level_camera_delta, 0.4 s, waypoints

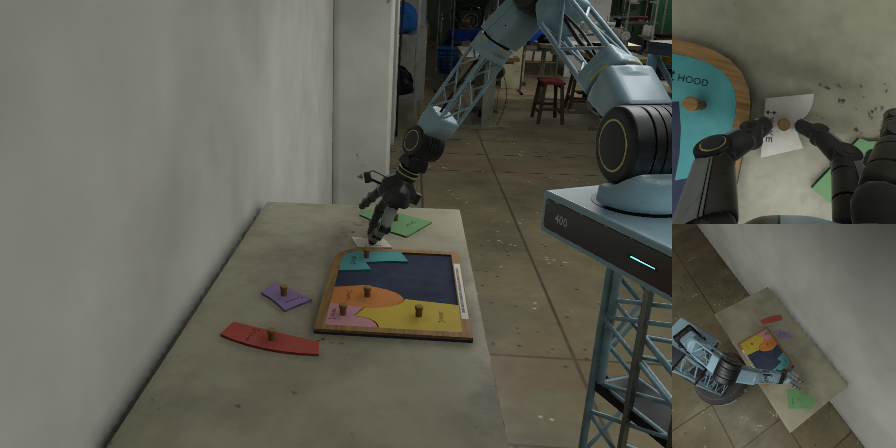R 109 642 1743, -43 90 8, -4 -10 99, 30, tips 0 -28 176, 30 125 157, 0 25 178, -30 124 157. Camera 681, 0 34 94, 100 -1 0

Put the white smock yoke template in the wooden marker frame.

R500504500499500500497t500502500i500500500m500498500r500499500
